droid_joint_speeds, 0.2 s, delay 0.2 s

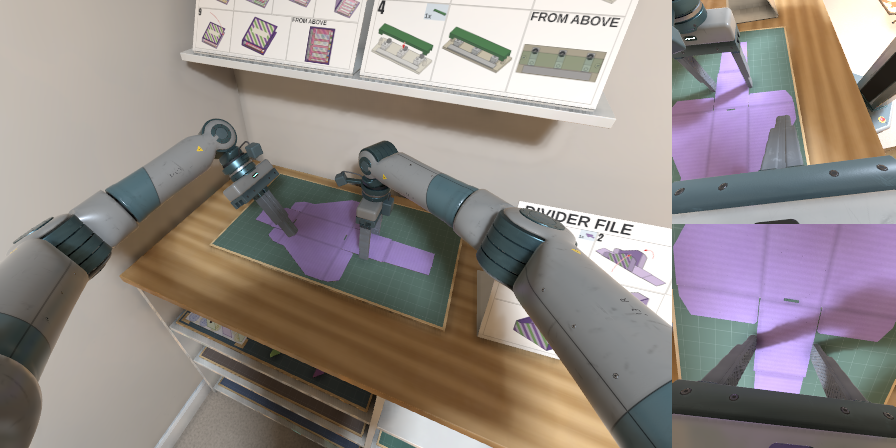R joints 73 -2 -79 46 -111 86 -30, 736 31 21, 0 0 -100, 97 -23 0, 87. L joints 60 40 -53 75 -77 92 -72, 649 219 119, -20 -62 -76, -97 23 7, 0. Torso joints 770. Base. Head 10 43. Camera 138 17 650, 71 13 -69, 18 -98 0

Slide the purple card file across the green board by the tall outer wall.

[-0.07, 0.24, 0.05, 0.57, 0.00, -0.03, 0.28, 0.42, -0.11, 0.11, 0.02, 0.23, 0.02, -0.07, 0.07, 1.00, 0.000, 0.000, 0.000, 0.00, 0.00, 0.00]
